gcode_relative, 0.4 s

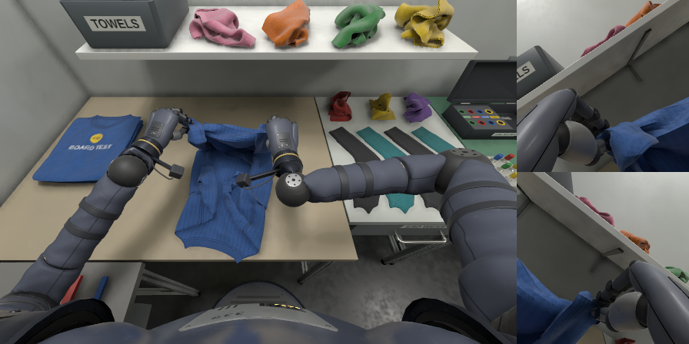R 548 -35 202, 78 8 -62, 62 6 78, 0, tips 15 39 125, 21 52 126, 6 54 127, -13 47 122, -27 49 109. L 583 206 201, 75 -23 -62, -59 19 -78, 1, tips 13 -35 124, 21 -51 126, 1 -51 128, -13 -47 122, -28 -49 109. Base. Head 0 54. Camera 124 0 597, 58 0 -81, 0 -100 0

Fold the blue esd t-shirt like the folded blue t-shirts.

T2 G91 G1 X-0.3 Y0.1 Z0.0 A0.0 B0.0 C0.0 S0.0
M100 (base) -104.9 0.0 0.0
